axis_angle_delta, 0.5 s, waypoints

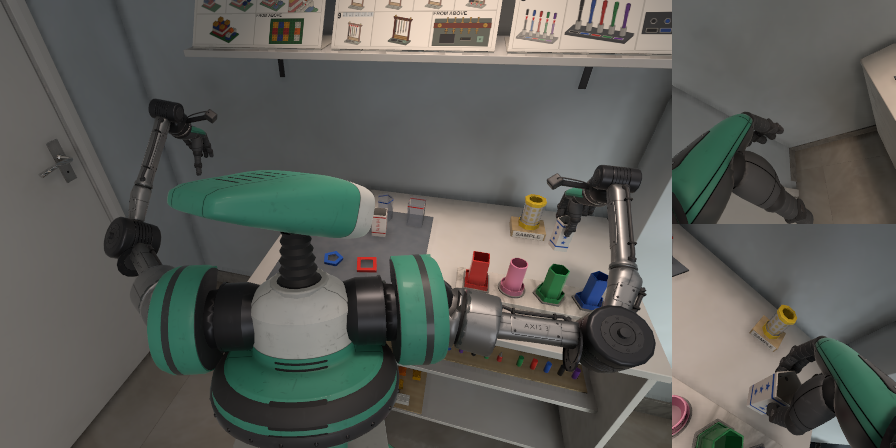R 392 -642 195, 0 0 -100, 96 -27 0, 34, tips 15 22 124, 24 70 125, 6 72 125, -10 43 56, -22 42 51. L 669 327 287, 0 0 -100, -100 0 0, 96, tips 15 12 123, 21 -106 124, 4 -106 125, -13 -107 122, -28 -104 102. Base. Camera -359 -80 784, 81 2 -59, -2 -100 -5

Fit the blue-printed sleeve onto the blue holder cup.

right position: -9.6 -5.9 -0.1; rotation: -0.01 0.13 -0.99 3.7; gripper: 1.9; thumb: 0.2 2.0 -0.5; index: -0.1 -0.9 -0.2; middle: 0.0 -1.0 -0.3; ring: 0.0 0.0 0.0; little: 0.0 0.0 0.0
left position: 0.0 0.0 0.0
base: 0.0 0.0 0.0
